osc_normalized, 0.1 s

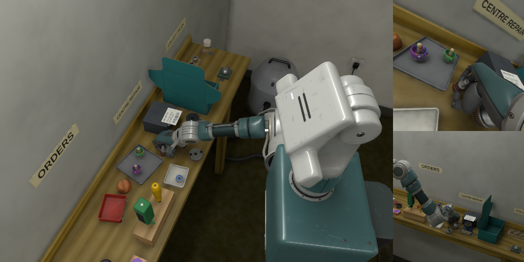R 453 -423 2, 11 13 -99, 87 -50 3, 14, tips 16 27 107, 17 66 108, 6 45 62, -10 43 56, -22 41 51. Base. Camera 221 311 1185, 8 -59 -81, -99 -12 0

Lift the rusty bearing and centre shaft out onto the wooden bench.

[0.000, 0.000, 0.000, 0.000, 0.000, 0.000, 0.99, 0.000, -0.025, 0.012, -0.006, 0.031, 0.012, 0.000, 0.000, 0.000, 0.000, 0.000, 0.000, 0.000, 0.000, 0.000, 0.000, 0.000, 0.000]
